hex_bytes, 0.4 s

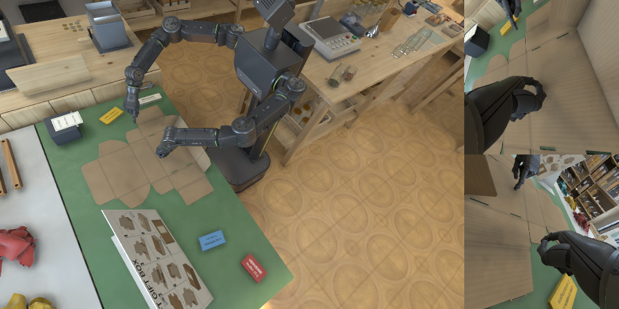R -340 996 817, -7 100 -2, -7 -3 -100, 0, tips 28 66 79, 24 92 102, 4 34 53, -8 32 49, -18 31 46. L -137 1008 590, 30 94 -16, 83 -34 -43, 0, tips 28 -65 80, 24 -92 101, 4 -34 54, -8 -31 49, -19 -32 46. Base. Camera 1036, 14 84 53, 99 -16 0

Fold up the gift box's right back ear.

7CC8108AB8027E880AFFF800800800800800800800800800800800800800800800800800800800800800FFF80080080080280480D800800800800800800800800800800800800
